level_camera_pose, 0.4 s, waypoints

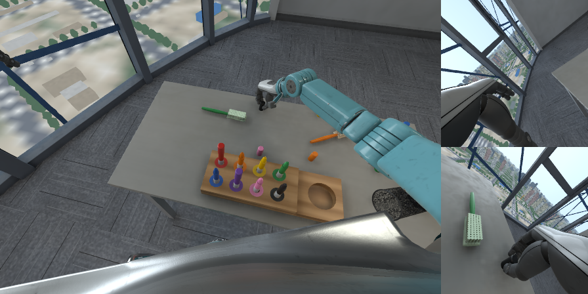R 164 583 539, -2 100 5, -45 -5 89, 16, tips 15 31 124, 21 62 125, 5 63 125. L -493 308 349, 0 99 14, 1 14 -99, 96, tips 15 12 123, 21 -106 124, 4 -106 125. Base. Head -10 60. Camera 616, 0 86 51, 100 0 0
R541646385498600505455495589016t500500500i500500500m500500500 L377577337500599514501514401096t500500500i500500500m500500500 B500500500 E500500

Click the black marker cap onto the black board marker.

R541643385498600505454495589000t501511497i500493498m500496499
